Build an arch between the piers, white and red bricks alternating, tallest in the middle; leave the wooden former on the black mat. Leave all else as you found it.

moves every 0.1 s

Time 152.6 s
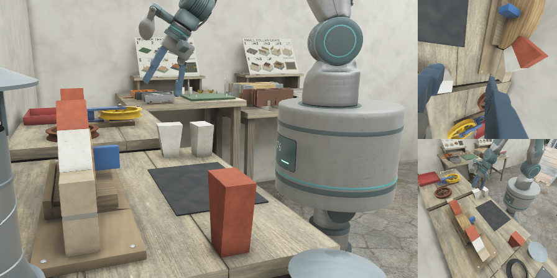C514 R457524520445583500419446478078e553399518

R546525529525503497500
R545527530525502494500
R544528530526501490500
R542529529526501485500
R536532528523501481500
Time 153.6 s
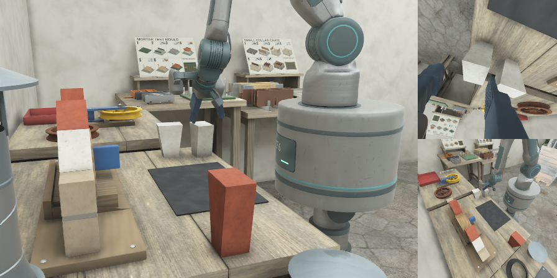C514 R487556546477580555408499462078e527412512

R499508502
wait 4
R501499500
hold
R500499500
hold
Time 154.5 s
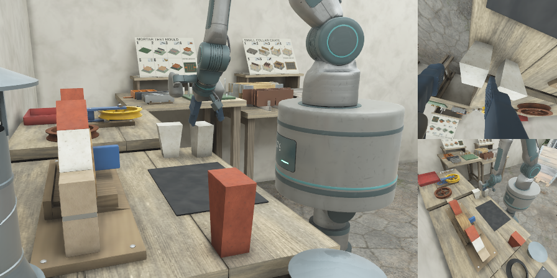C514 R486557547476581554408499462078e524414512

hold
hold
R501505502
R500512504
R498520507500500499500
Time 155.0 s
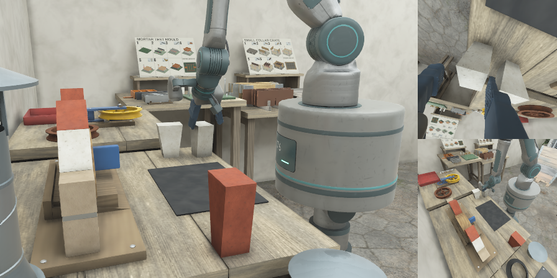C514 R485561548476581554408499462078e521416513

R497525509
R499522509
R501515507
R502509504
R502506503
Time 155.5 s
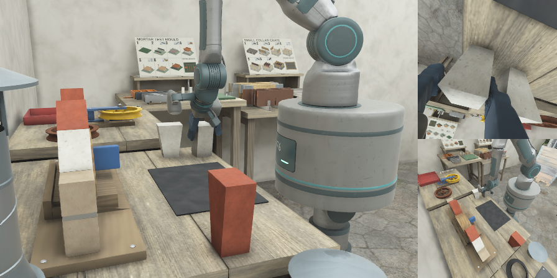C514 R485571552477581554408500462078e512425516

hold
hold
hold
R501499499500500500468
hold
hold
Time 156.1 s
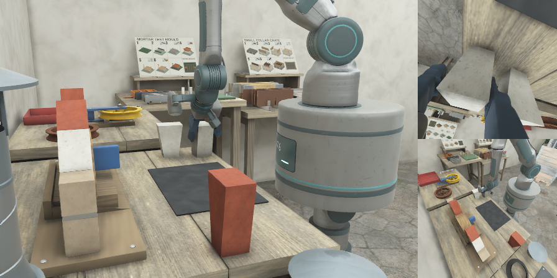C514 R485572552477581554408500462066e511426516

hold
hold
hold
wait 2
R500492500
R500484500
